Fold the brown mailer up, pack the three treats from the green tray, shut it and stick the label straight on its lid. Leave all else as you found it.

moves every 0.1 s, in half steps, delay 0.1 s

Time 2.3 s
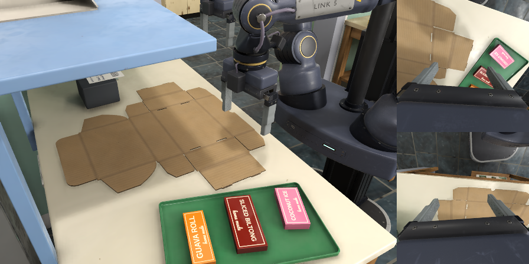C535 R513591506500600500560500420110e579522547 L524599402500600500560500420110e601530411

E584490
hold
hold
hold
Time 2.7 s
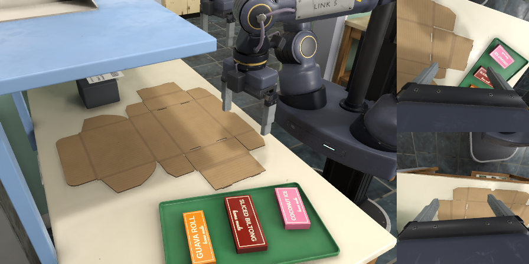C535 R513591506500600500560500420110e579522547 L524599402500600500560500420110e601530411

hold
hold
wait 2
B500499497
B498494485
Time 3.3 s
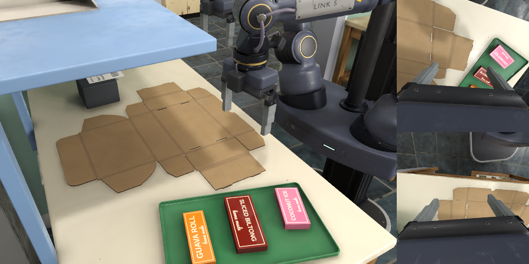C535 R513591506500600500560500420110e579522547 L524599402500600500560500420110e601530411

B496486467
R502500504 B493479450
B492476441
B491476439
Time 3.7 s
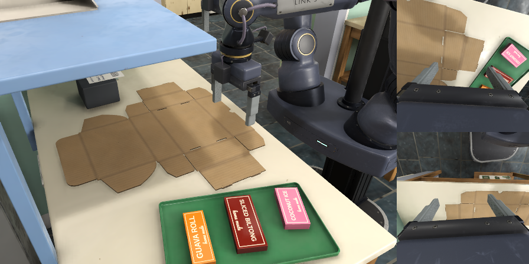C535 R514591520500600500553500415110e583522555 L516599415500600500553500415110e594530418

B493478446
B495484461
B498492480
hold
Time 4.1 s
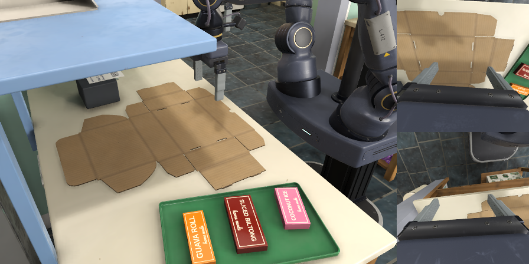C535 R517592545500600500540499408110e591522569 L504599441500600500540500408110e581530432

hold
hold
hold
hold
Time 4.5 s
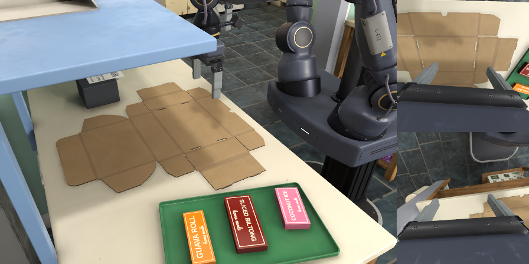C535 R518591546500600500539500408110e592522570 L503599442500600500539500408110e580531433

hold
R475512457492520489470 L489510478497498510460
R447526416483542480500 L475522457495498518460
R431538391480552474500 L466530444493496521460
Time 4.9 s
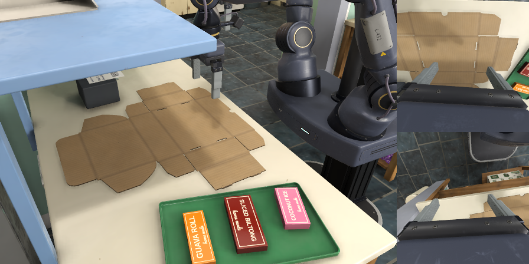C535 R516592543502600498535497406110e588522569 L503600442498600499540500408110e581530432

R433534390480552474500 L468528445493496521460
R433532390480552474500 L469526448492496523472
R431532390479552475500 L470526446492496523500
R430534389479552475500 L470528446491496522500
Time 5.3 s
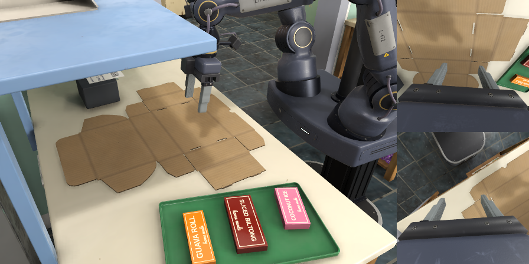C535 R502599521518597481497481402080e562523563 L496606430483598494542502409064e582530429

R429532390479552475500 L469526448492496520500
R427532389479554475500 L469526448493496521500
R427530389479554475500 L470526446493496521500
R426530391479554475500 L472526447492496523500
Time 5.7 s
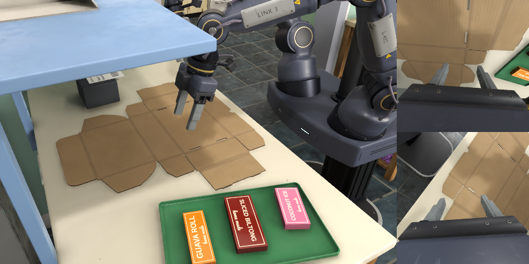C535 R487607499524588460458473414080e541531554 L489612419469594488544503410064e581531427

R423530389477554475500 L469526448492496523500
R423530389477554475500 L467526447492496523500
R423530389477554475500 L466524448492498523500
R422528391479554475500 L465522455492498519500
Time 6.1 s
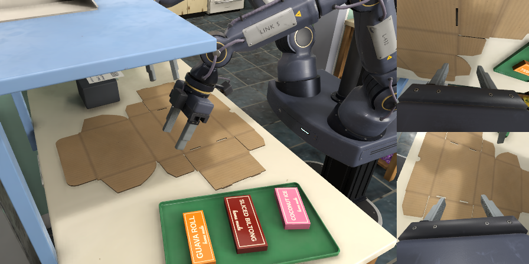C535 R471613477521577440425473440080e526542545 L482618408455588482546506411064e579533425

R421528393479554475500 L461520462494498515500
R419528392479554475500 L459518470
R418530394479554475500 L461516475
R421530397479556475500 L461514480
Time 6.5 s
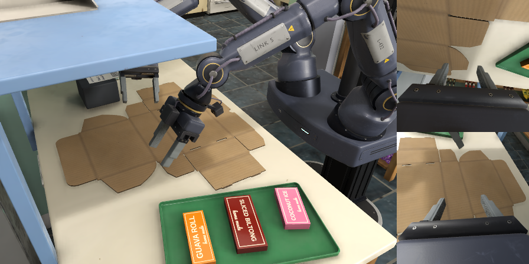C535 R455620455509564424405484475080e515555535 L474623400447582479546507412064e574538423

R426532405479554475500 L461512484
R447538429484538483500 L458512485
R469544461492520494500 L458512485
R487538486 L457512487
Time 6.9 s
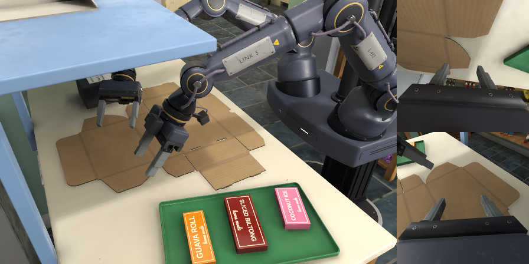C535 R441627436492554416400499509080e509568524 L465626396447582479546507412064e567545421

R497528496 L462510487
R500512500 L478506491
R502506501500500500500 L492500498
hold
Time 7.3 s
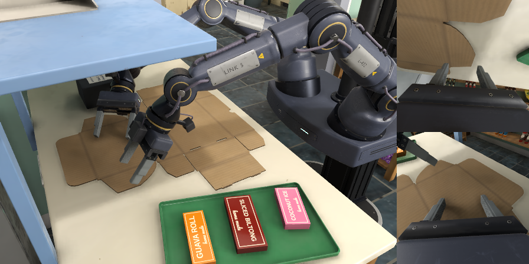C535 R439633434489553416401500512080e508573522 L457628394447582479546507412064e561552419

hold
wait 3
L502496501
hold
hold
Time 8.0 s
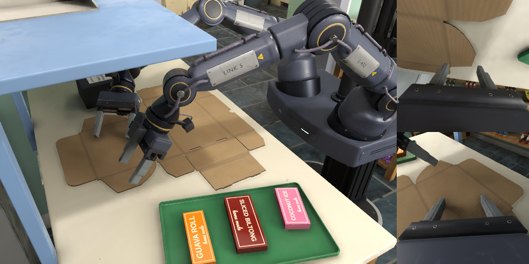C535 R439633434489552415401500513080e507573522 L457628394447582479546507412064e561553420

hold
R504510502 L500520500
R504516502 L499538502
R504520502 L498536504
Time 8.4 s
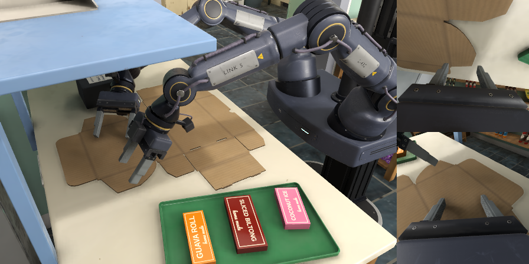C535 R439633434489552415401500513080e507573522 L457629394446582479546507412064e561553420

R504522502 L497516505
L494504511
L492502516
L491502518
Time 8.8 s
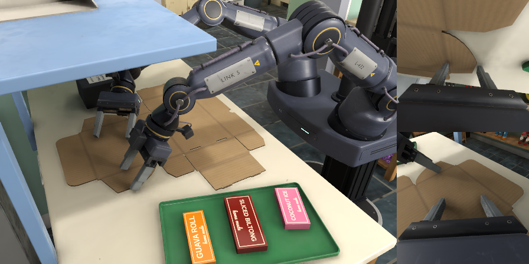C535 R439633434489551415401500513080e507574522 L457634394447582478547507412064e559555420

hold
L494498511
L494492511
L496486512
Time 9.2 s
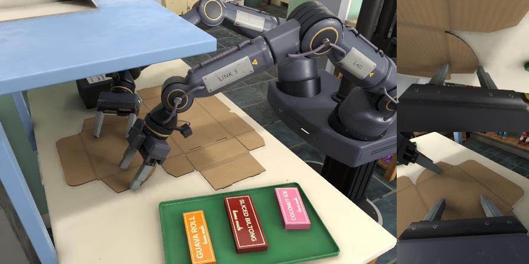C535 R439633434489551415401500513080e507574522 L456634395447582477547506412065e558556421

R504524505 L495480513
L494478515
L493476517
L492474520
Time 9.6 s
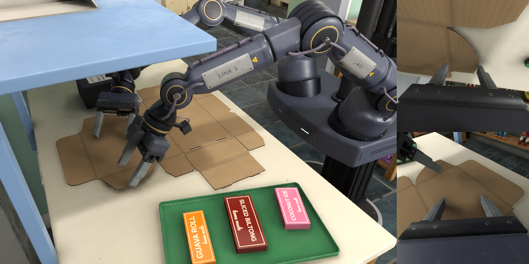C535 R439633434489551415401500513080e507574523 L456631396447582478547506412065e559555422

L490470524
L487470529
L485470533
L483474536
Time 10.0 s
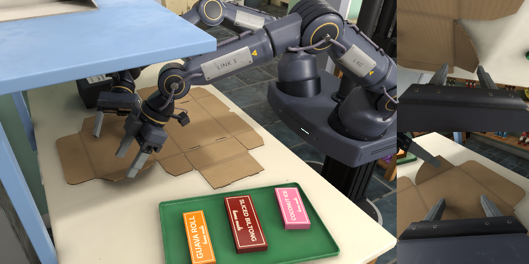C535 R439633434489551415401500513080e507574523 L455626398447582477547506412065e559554423

R504522502 L485478533
R504518502 L497478519
R509510505505498498508 L512478499508498502460
R534492522505494498500 L525482482525482500460
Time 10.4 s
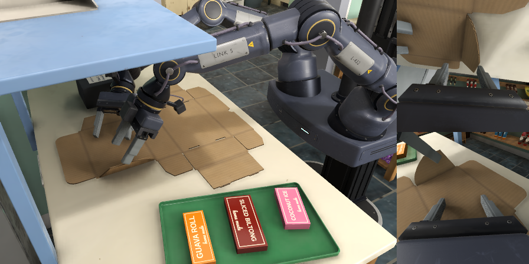C535 R438633434489551415401500513080e507574522 L452621403447582478546506412064e559553426

R561476539504490500500 L533490479545464496460
R579472552502488501500 L534498482556456496460
R587482562500488500500 L532500483558454497461
R590496565498488499500 L526508480557454494500
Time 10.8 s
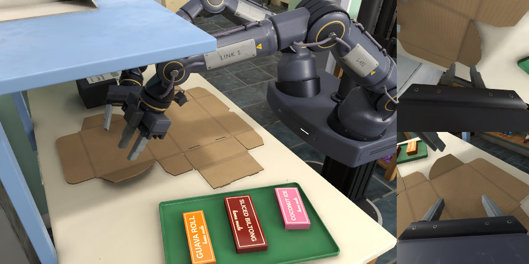C535 R448630441493552415400500508088e510564531 L458619399452587489563526427025e562552420

R590498565498488499500 L520512479557454494500
R590498565500488500500 L514516478556454496500
R590496565500488500500 L512516477556454496500
R590498565498486499500 L511516474557454494500
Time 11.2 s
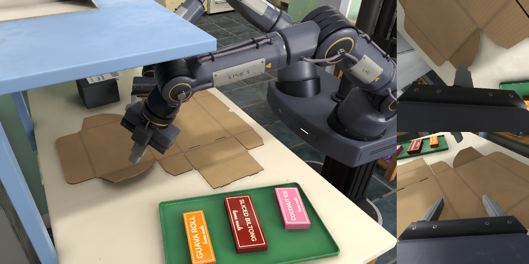C535 R466629453500552414400500500088e515554545 L462621395455589510583546467000e563556411

R591498563498486499500 L510516476556454496500
R592498566499488497500 L510516476556454496500
R592498566498488499500 L510514476558454497500
R589498567498488499500 L509514475559454495500
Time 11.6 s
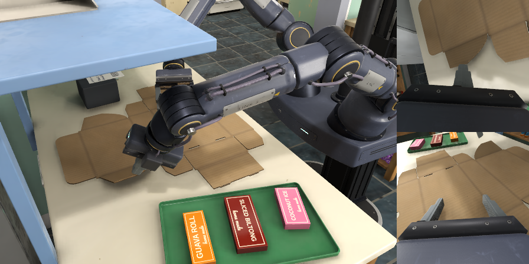C535 R483629466507551414400500493088e523547557 L464624390452582529587546515000e564563402

R586500563500486500500 L506514476557454494500
R569508550500490500500 L501516485556454496500
R545520530500492500500 L498522495556454496500
R523524517 L495526502556454496500
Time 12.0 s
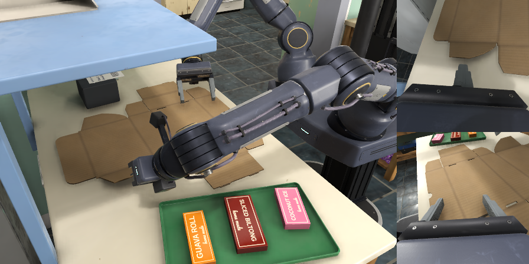C535 R500630479513550415401500485088e530542565 L464628385442569543577527558000e567570394

R510522507 L491526504552456496500
R504512502 L495516504533472497500
R501510503501500498500 L498506504
hold
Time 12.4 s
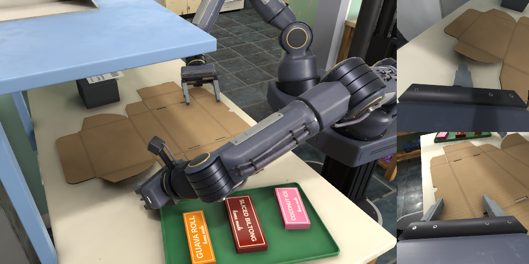C535 R502633480515550414401500483088e529544566 L463633386431555547557501583000e570573389

hold
L490498511
L478498520500502500500
L473498531
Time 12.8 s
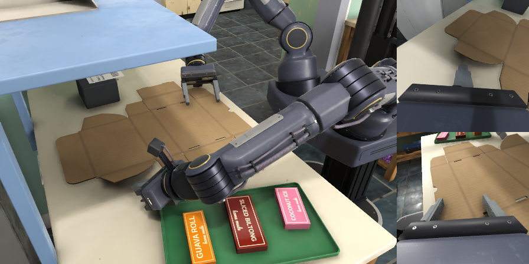C535 R502633481515549414401500483088e529544567 L462633386431555547556500583000e570573389

L476498533
L478498534
L482492534
L495466527
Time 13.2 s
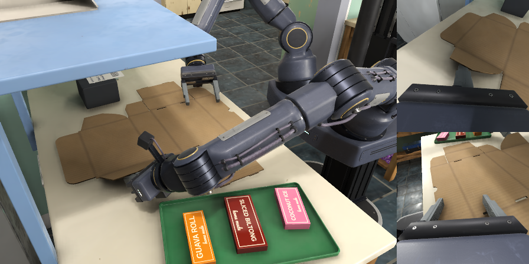C535 R502633480515549414401500483088e529544567 L457633392431555548557500582000e566575392

L511436522499502502500
L523424521499506502500
L530424520500508500500
L538426522500512500500
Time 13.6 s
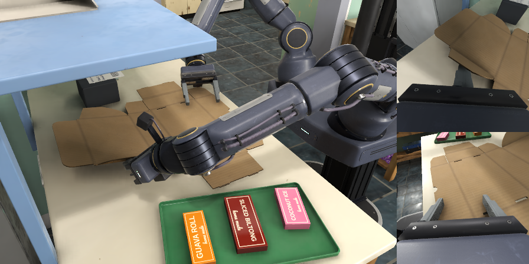C535 R502633480515549414401500483088e529544567 L458623397431555548558500582000e568567394

L545428526500516500500
R504512502 L552436530500520500500
L558442532502524501500
L561450534503526499500
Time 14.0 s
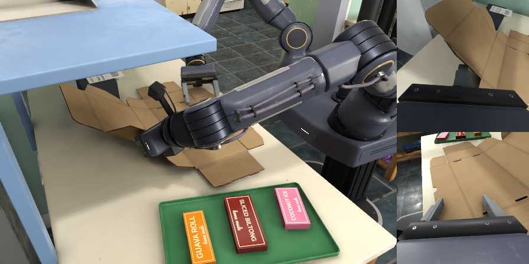C535 R502633480515549414401499483088e529544567 L466609401437555555566501576000e575557395

L556460531501526498500
L510496503500506500500
L455536470500484500500
L429568454500472500500
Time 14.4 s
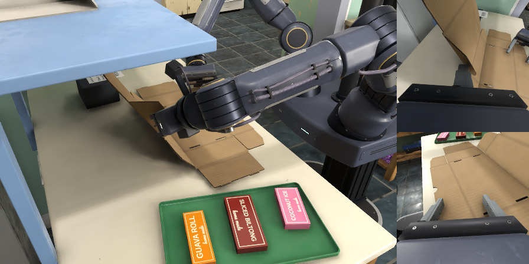C535 R503633480515549414401500483088e529544567 L475602406444555562575500566000e579552395

L434580458502474501500
L459586471
L489590483500502500500
L531588501498530499500
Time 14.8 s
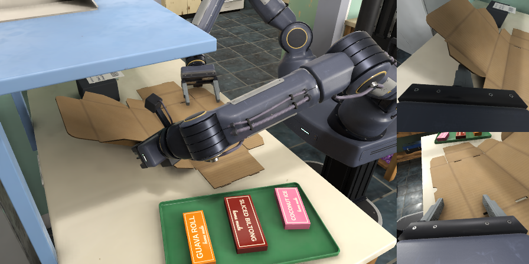C535 R502633480515549414401500483088e529544567 L463617398436554554564500577000e571564394

L559578517498550499500
L540548537501544503500
L504518556504530505500
L481502567507518504500
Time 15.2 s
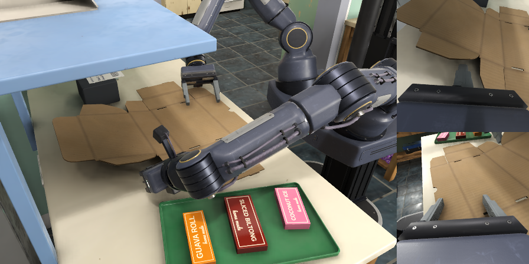C535 R502633480515549414401500483088e529544567 L470633401451554568581500558000e567576391

L479496561507514504500
L490474540509508505500
L504448522511504506500
L518436514511500508500
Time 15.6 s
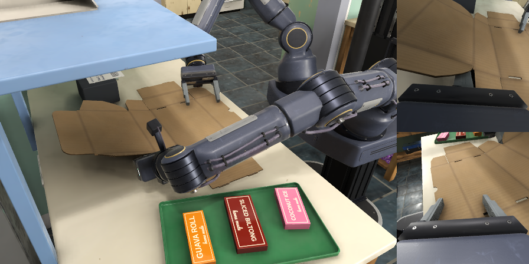C535 R502633480515549414401500483088e529544567 L466631412457549576587500549000e562581394

L525434513515500510500
L533442519516504508500
L540450523513508505500
L550464530505518503500
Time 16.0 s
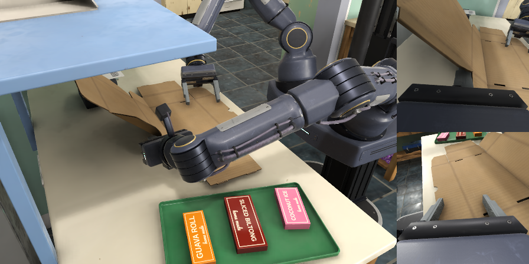C535 R502633480515548414402499483088e529544567 L471620415455539580588500548000e568573391

L555480533500524500500e514484494
L553508532495522497500
L548528530493514496500
L548534530489502494500
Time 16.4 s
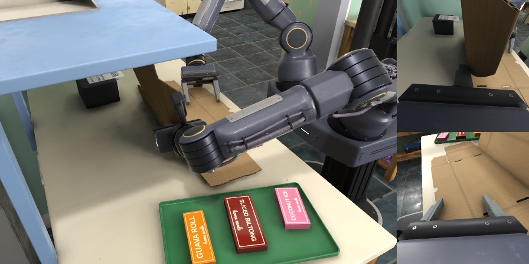C535 R502633480515548414401499483088e529544567 L480615421466538586593500537000e572568389

L551530527488490493500
L554528526489484494500
L551530524493482496500
L533520515495488497500
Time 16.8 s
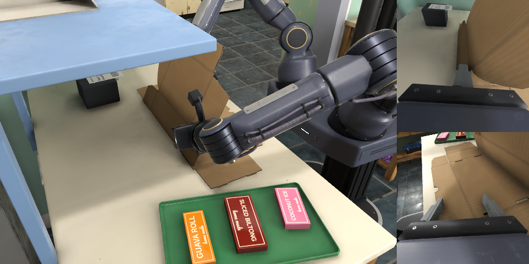C535 R502633480515549414401500483088e529544567 L490621426463545581591500541000e580559389

L512506504498496499500
L477494488503512499500
L448488470506522501500
L435496457507520504500
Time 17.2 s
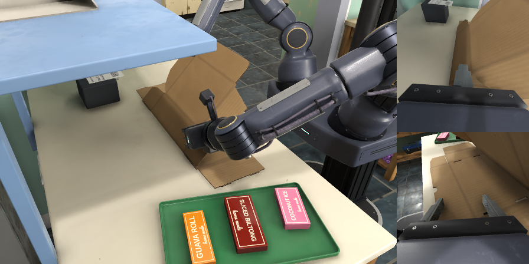C535 R503633481515549414401500483088e529544567 L492622427461546580590500543000e583557389

L440514446507510504500
L460532438502496501500
L479544432493488496500
L507546427483492493500
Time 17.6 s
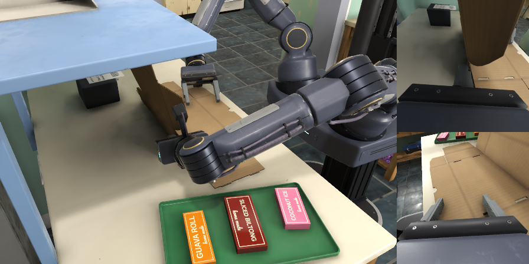C535 R502633480515548414401500483088e529544567 L481624417467542585593500536000e570572389

L526538433480500492500
L526522455485502494500
L511508483
hold
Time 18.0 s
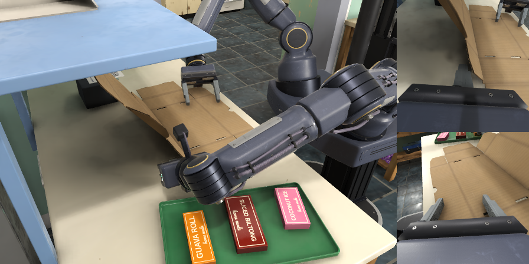C535 R502633480515549414401500483088e529544567 L483632404467552579592500538000e571575388

hold
L502498501
hold
L514494503
L537488511500496500500
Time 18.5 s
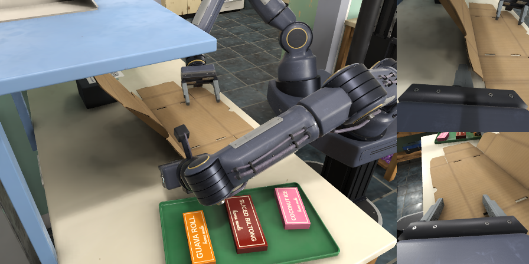C535 R502633480515549414401500483088e529544567 L484632404468553578592500538000e571575388

L552480516500490500500
L555476524498488499500
L545472535498488499500
L533472544500488500500
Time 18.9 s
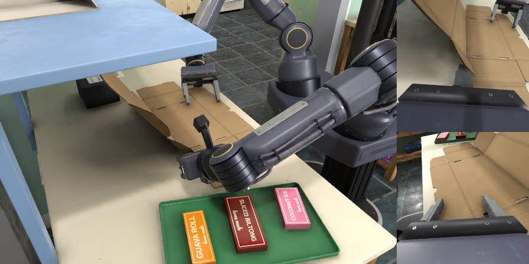C535 R502633480515549414401500483088e529544567 L493628408462553576590500544000e580563386

L521474554500486500500
L511480560500486500500
L498488564500484500500
L486498565500478500500
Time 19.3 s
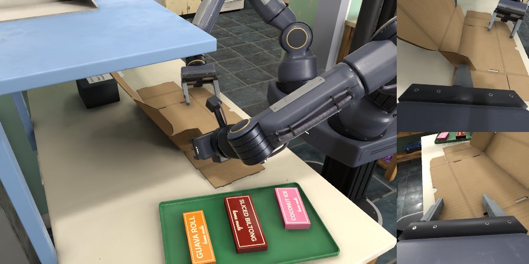C535 R502633480515549414401500483088e529544567 L497624419455553572585500553000e588552389

L476508559500472500500
L466516552500466500500
L459524539500466500500
L455532530500470500500
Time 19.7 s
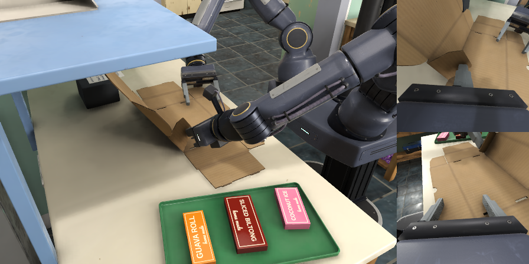C535 R502633480515549414401500483088e529544567 L491626430441553561572500570000e589548392

L463530519500478500500
L482516509500488500500
L512494495499506502500
L544474480499526502500
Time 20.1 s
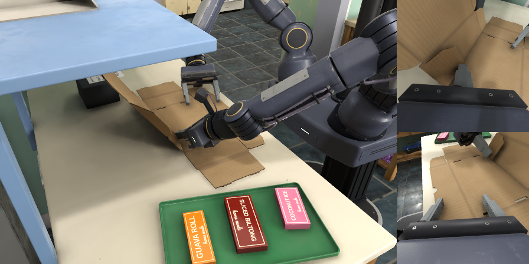C535 R502633480515549414401500483088e529544567 L485631433434553552562500578000e585551391

L563464461500538500500
L567462445500542500500e532492487
R501500503510488507500 L565470453498536499540e530494486
R501480503516466522500 L568476477496522498540e538478500
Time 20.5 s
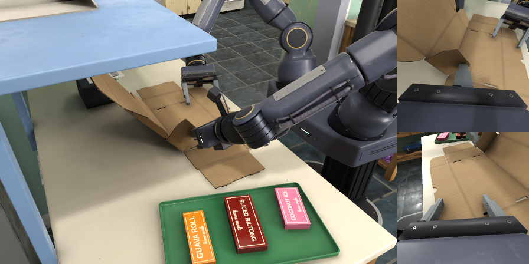C535 R503633480515549414402500483088e529544567 L497624425448553567579501561000e591548391

R496464495520446535500 L573474502495510497540
R491460486520440540500 L574474514495504497540
R484466478520438540500 L568478522492504498540
R478476473520440540500 L555486538490506497540
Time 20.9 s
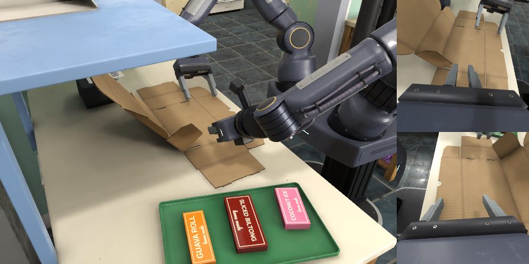C535 R501627479530565430417482448088e531540559 L511619426454557568583502555029e600541392

R472478467520440540500 L537492555490506497528
R471480465518440539500 L519500567492504498500
R468484465518440539522 L508504572492504498500
R465490468520440540500 L502506573492504498500
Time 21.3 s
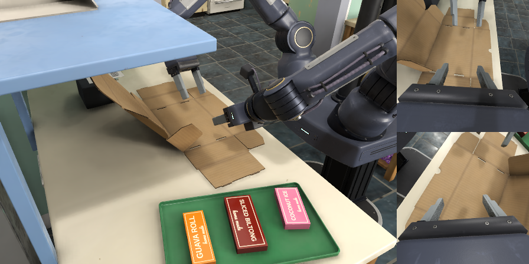C535 R495622472535582454453473416088e528540548 L517618437457562566585504552065e605535398

R461500471520440540500 L500506572492504498500
R458512473518440539500 L499506574494504499500
R452520475518440539500e481526438 L499506574494504499500
R450522474518440539500 L500506572492502498500
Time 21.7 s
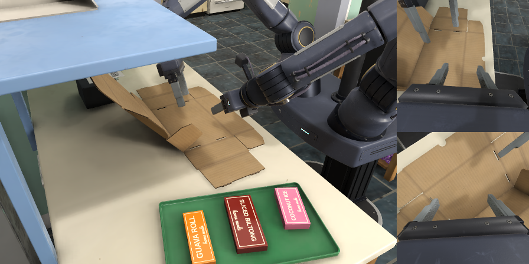C535 R487623466525595480500479402110e525543533 L517620452459565564587505550065e602533402

R452522475518442539500 L500506572492502498500
R456526477519444537500 L500508572492504498500
R466530482513458527500 L500512568494504499500
R483540489506480514500 L497516562496502500500
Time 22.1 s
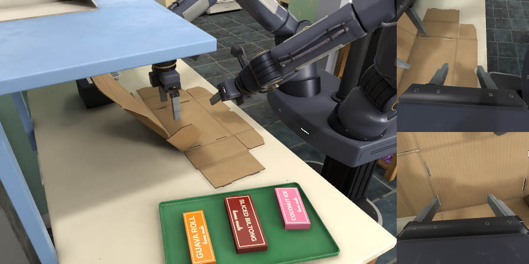C535 R477628461504600499542497409110e523547521 L516622467462570561588507547065e596532408

R495544497 L496524554
R500538500 L494532546
R500522500 L496528529
R502516501 L498514512
